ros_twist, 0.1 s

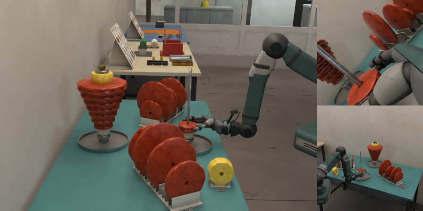R 468 430 97, 17 98 -4, 99 -17 -2, 88, tips 15 -4 125, 21 98 125, 4 99 125. Base. Camera -697 1335 665, 80 -51 -31, -53 -85 2

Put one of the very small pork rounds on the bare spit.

twist: {linear: {x: -0.012, y: -0.114, z: 0.077}, angular: {x: 0.00, y: 0.00, z: -0.08}}
gripper: {position: 0.090}
thumb: {thumb_x: 0.002, thumb_y: -0.020, thumb_z: -0.010}
index: {index_x: 0.001, index_y: 0.022, index_z: 0.000}
middle: {middle_x: 0.001, middle_y: 0.023, middle_z: 0.000}
cmd_vel: {linear: {x: 0.000, y: 0.000}, angular: {z: 0.00}}
